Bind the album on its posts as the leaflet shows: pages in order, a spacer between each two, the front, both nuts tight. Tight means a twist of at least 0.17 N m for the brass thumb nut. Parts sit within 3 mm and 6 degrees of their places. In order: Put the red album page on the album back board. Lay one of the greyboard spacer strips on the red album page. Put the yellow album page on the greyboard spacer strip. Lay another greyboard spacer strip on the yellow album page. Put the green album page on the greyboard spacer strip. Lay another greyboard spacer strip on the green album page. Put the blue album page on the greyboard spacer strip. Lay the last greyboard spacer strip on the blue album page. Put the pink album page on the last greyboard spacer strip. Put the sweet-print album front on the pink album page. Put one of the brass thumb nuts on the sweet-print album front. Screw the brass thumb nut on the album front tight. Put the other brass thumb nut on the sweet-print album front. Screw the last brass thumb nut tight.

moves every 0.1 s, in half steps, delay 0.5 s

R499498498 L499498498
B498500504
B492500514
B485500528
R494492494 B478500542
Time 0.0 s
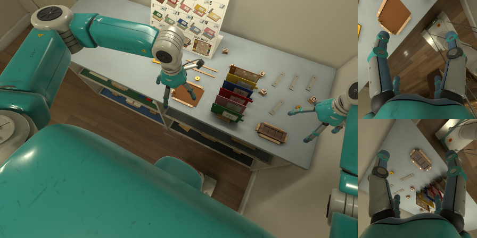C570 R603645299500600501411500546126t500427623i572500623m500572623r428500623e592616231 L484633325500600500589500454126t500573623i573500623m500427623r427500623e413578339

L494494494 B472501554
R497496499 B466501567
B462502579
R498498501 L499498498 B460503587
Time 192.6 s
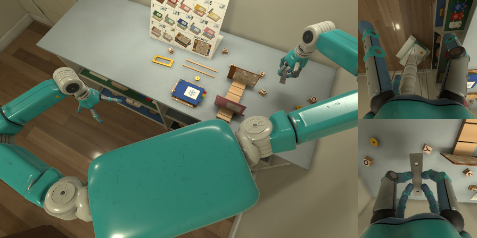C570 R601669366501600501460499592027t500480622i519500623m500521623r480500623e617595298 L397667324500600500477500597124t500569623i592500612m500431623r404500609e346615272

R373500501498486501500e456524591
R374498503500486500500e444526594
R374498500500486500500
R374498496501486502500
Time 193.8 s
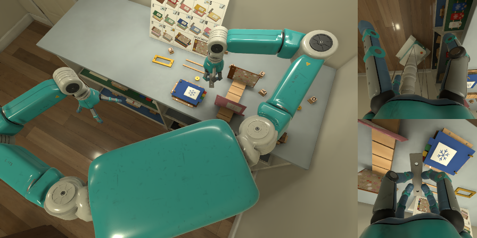C570 R515669362501600500433500574027t500480622i519500623m500521623r480500623e583612348 L397668324500600500477500597124t500569623i592500612m500431623r404500609e346615272

R384506453499486503500
R382514461499484503500e378506498
R382524470501484502500e378510486
R391534476500486500500
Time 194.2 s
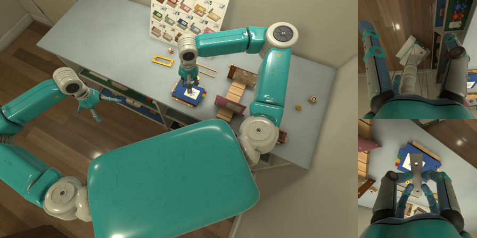C570 R489669353501600500425500566027t500480622i519500623m500521623r480500623e558613357 L397668324500600500477500597124t500569623i592500612m500432623r404500609e346615272

R407546481500490500500
R439554487501494502500
R471542494501496502500
R495524499
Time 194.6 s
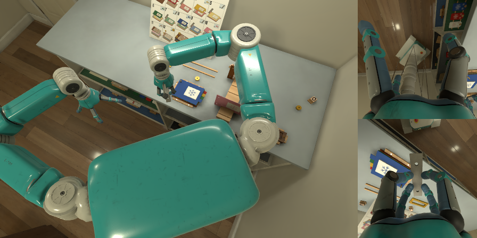C570 R467671345500600500419500558027t500480622i519500623m500521623r480500623e538615357 L397668324500600500477500597124t500569623i592500612m500431623r404500609e346615272

R501510497
hold
hold
hold
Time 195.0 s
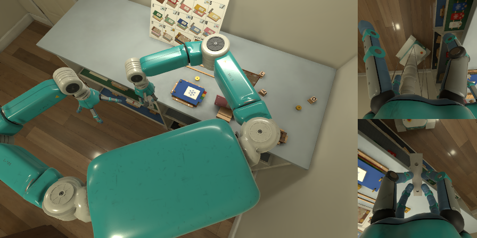C570 R447681341501600500414501551027t500480622i519500623m500521623r480500623e518621353 L397668324500600500477500597124t500569623i592500612m500432623r404500609e346614272

B498500504
R500496500 B493500516
B487500533
L500496493 B481500549
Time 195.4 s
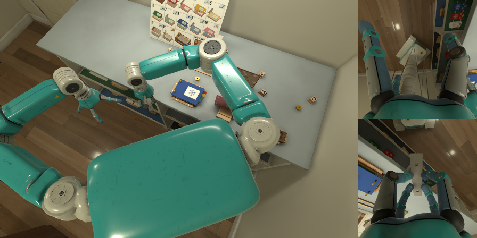C570 R446685341500600500414500551027t500480622i519500623m500521623r480500623e517623352 L397668324500600500477500597124t500569623i592500612m500431623r404500609e346614272

R500496496 L499496494 B476501562
B474502572
R499498498 B474504578
B475505580
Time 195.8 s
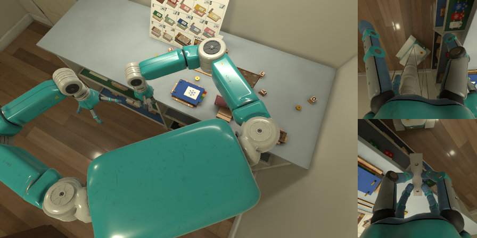C570 R445685340500600500413500550027t500480622i519500623m500521623r480500623e516623352 L396668322500600500475500597124t500569623i592500612m500432623r404500609e346614269

B478507576
B484508566
B490510548
B497512531
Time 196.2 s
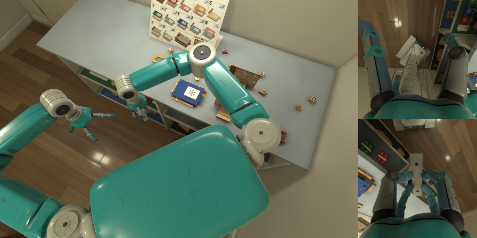C570 R437684323500600500407500536027t500480622i519500623m500521623r480500623e504623345 L392667298500600500461500592124t500569623i592500612m500432623r404500609e351614235

B505513524
R501498502 L501498502 B513514526
B521516527
B527516533
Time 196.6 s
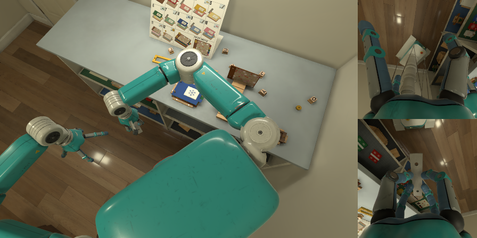C570 R431684310500600500403500523027t500480622i519500623m500521623r480500623e496623342 L390667279500600500449500586124t500569623i592500612m500431623r404500609e356614215

L500498500 B532518544
B535520549
B536522551
R499498498 B534523548
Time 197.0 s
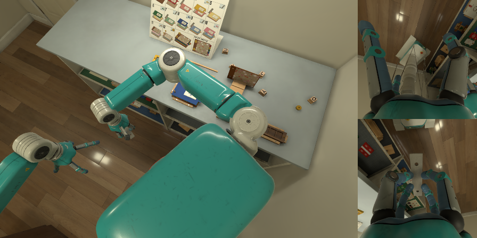C570 R418684304500600500400500509027t500480622i519500623m500521623r480500623e475623346 L381667268500600500437500578124t500569623i592500612m500432623r404500609e357614198

B531525541
B527527530
B520529519
R501498502 B512530504
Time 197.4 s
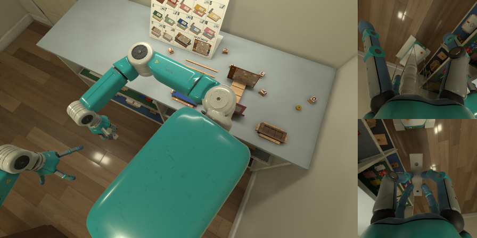C570 R399684302500600500400500493027t500480622i519500623m500521623r480500623e451623351 L369667260500600500426500567124t500569623i592500612m500431623r404500609e356614188

L506494499 B504532488
B499533476
B498531487
R501498497 B500529493
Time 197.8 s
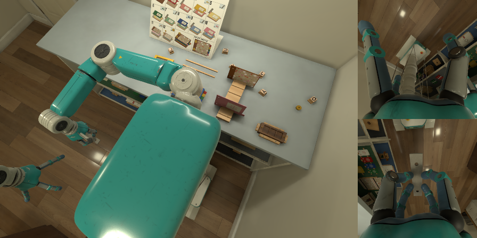C570 R376685294500600500404500473027t500480622i519500623m500521623r480500623e415623353 L354668247500600500414500550124t500569623i592500612m500431623r404500609e357614173

B501529482
B502529468
R505496504 L505496504 B503528461
B503527454
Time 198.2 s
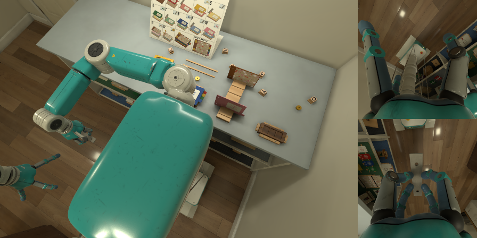C570 R375684298500600500403500476027t500480622i519500623m500521623r480500623e418623355 L353667251500600500415500553124t500569623i592500612m500432623r404500609e353614178

B503526445
B503524442
L501498502 B504522437
R500498500 B504520431
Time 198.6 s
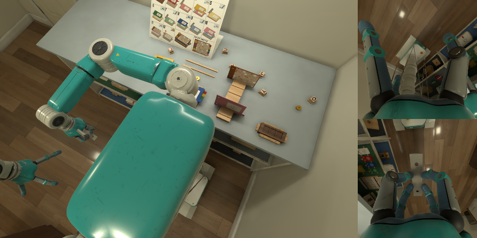C570 R377684302500600500402500481027t500480622i519500623m500521623r480500623e423623358 L352667256500600500418500557124t500569623i592500612m500431623r404500609e347614185

B503518423
B503516420
B504513421
L500498500 B504510417
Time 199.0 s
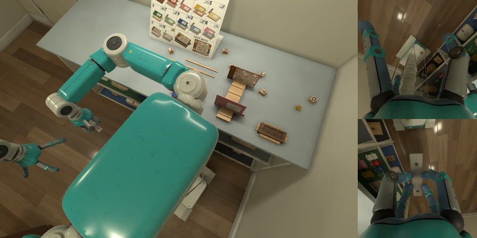C570 R382684312500600500400500493027t500480622i519500623m500521623r480500623e434623362 L351667270500600500426500567124t500569623i592500612m500431623r404500609e339614198

R501498502500502500500 B504508412
R503498501 B504505411
B504502411
B505498413
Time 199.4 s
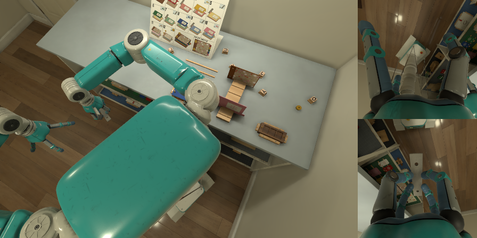C570 R394684329500600500401500515027t500480622i519500623m500521623r480500623e458623366 L355667295500600500442500582124t500569623i592500612m500431623r404500609e325614232

B506495414
B507492416
B508489419
B508486425
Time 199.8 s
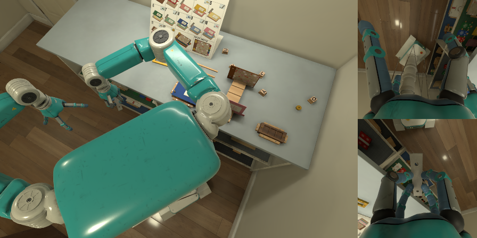C570 R408684343500600500407500537027t500480622i519500623m500521623r480500623e476623365 L363667318500600500461500592124t500569623i592500612m500432623r404500609e320614259

B507483432
B506480440
B505477447
B505474449
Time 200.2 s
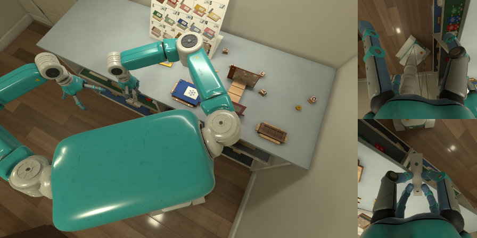C570 R432684356500600500422500563027t500480622i519500623m500521623r480500623e507623356 L382667346500600500490500600124t500569623i592500612m500432623r404500609e325614307

B504472454
B503470460
B502467465
B502465470
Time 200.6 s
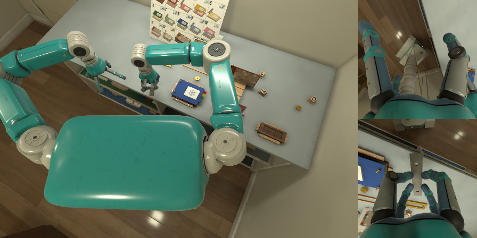C570 R452684363500600500438500578027t500480622i519500623m500521623r480500623e522623348 L400667364500600500512500599124t500569623i592500612m500432623r404500609e334614333

R500498500500498500500 B501463476
B500461484
B499460487
B498459489
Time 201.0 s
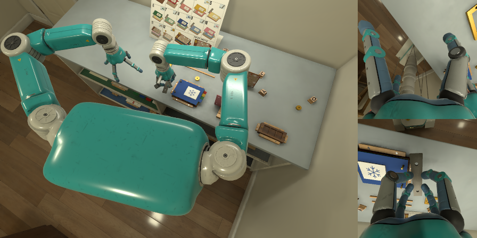C570 R470684365500600500454500589027t500480622i519500623m500521623r480500623e536623337 L419668377500600500531500595124t500569623i592500612m500431623r404500609e348614359

B497458494
B496457495
L497496495
hold
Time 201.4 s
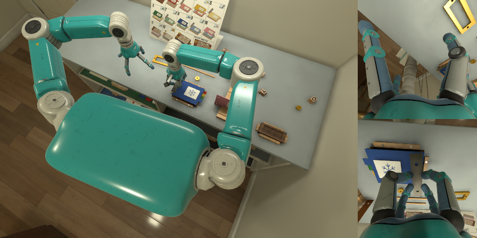C570 R483685366500600500466500594027t500480622i519500623m500521623r480500623e545623329 L434668384500600500544500590124t500569623i592500612m500432623r404500609e362614377

hold
L500498500
hold
hold
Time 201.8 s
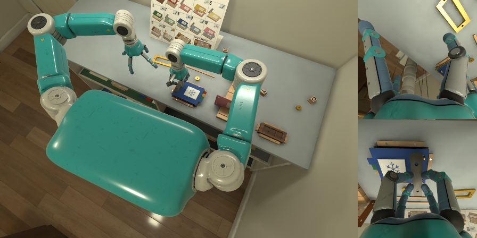C570 R484684366500600500467500594027t500480622i519500623m500521623r480500623e546623328 L436667385500600500545500589124t500569623i592500612m500432623r404500609e363614378

hold
R504508495500502500500 B500500500
R508520493499506498500
R511526496499508498500
